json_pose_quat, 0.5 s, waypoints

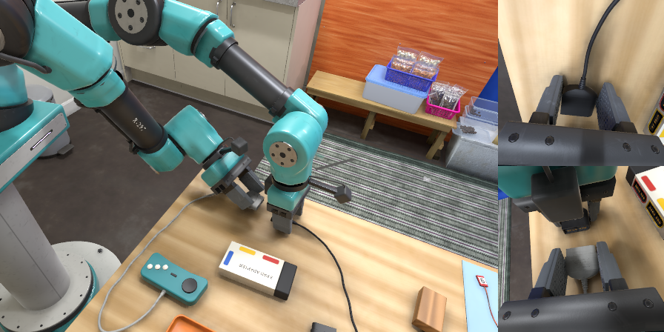R 727 19 833, 79 -30 -54, -35 -94 1, 40. L 813 -8 818, 13 -4 -99, -35 -94 0, 45. Camera 764 -437 1335, -8 73 -67, 98 17 8
{"right": {"position": [0.727, 0.019, 0.833], "rotation": [0.091, 0.863, -0.155, 0.472], "gripper": 0.040}, "left": {"position": [0.813, -0.008, 0.818], "rotation": [0.011, 0.982, -0.176, 0.067], "gripper": 0.045}}

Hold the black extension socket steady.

{"right": {"position": [0.749, 0.018, 0.826], "rotation": [0.090, 0.863, -0.154, 0.474], "gripper": 0.027}, "left": {"position": [0.816, -0.010, 0.814], "rotation": [-0.006, 0.984, -0.179, -0.014]}}
